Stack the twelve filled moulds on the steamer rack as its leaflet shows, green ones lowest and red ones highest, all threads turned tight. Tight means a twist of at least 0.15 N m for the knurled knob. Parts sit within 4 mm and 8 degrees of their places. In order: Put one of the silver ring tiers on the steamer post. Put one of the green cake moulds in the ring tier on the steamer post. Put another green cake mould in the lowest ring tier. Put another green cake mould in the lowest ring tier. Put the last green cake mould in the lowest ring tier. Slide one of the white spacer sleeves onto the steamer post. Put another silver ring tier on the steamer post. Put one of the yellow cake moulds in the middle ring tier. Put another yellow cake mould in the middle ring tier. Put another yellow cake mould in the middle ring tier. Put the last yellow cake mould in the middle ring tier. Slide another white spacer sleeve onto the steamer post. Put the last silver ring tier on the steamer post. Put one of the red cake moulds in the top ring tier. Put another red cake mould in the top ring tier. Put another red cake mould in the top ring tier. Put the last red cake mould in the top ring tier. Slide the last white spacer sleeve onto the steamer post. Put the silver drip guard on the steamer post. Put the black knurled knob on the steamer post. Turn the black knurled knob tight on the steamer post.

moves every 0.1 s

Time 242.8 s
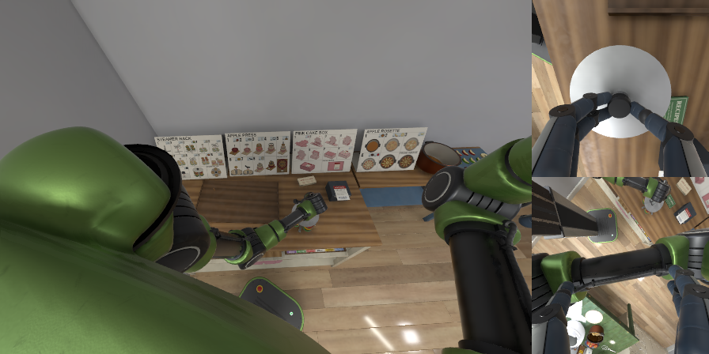C555 R574553252500600500555500583126t500425646i512574647m488574647e597578291 L555727352500600498512502599020t500519644i512481646m488483645e483654287 E533554

L498501499502555499500
L498501499502536499500
hold
L498501500
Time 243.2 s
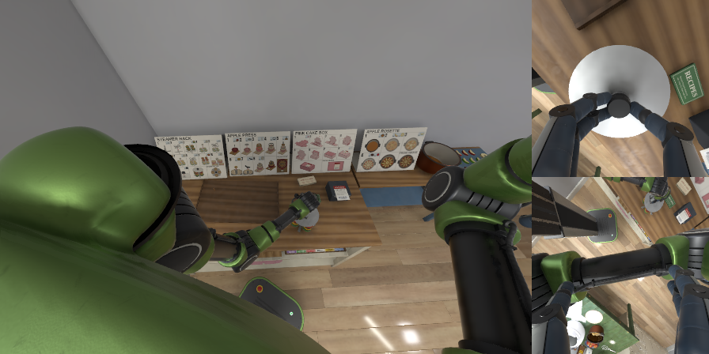C555 R574553252500600500555500583126t500425646i512574647m488574647e597578291 L555727352500600500556500583020t500519644i512481646m488483645e478656285 E533554

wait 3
Lt500489496i500509497m500508497
Lt500501500i500501500m500501500
Lt500502500i500499500m500499500
Lt500503500i500498500m500498500
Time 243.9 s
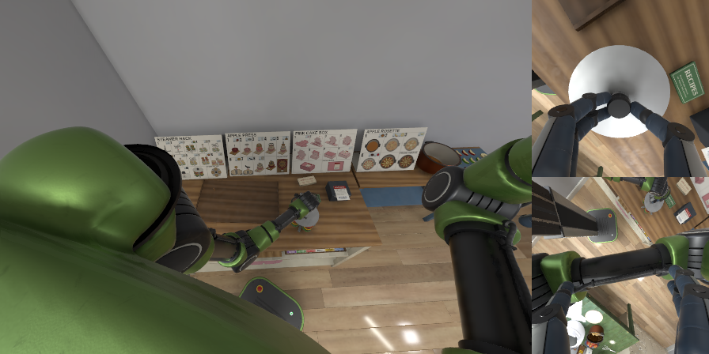C555 R574553252500600500555500583126t500425646i512574647m488574647e597578291 L555727352501600500558500582023t500521644i512479646m488482645e477656285 E533554

Lt500503500i500497500m500496500
Lt500507500i500493500m500492500
Lt500506501i500493501m500490501
Lt500505501m500491501
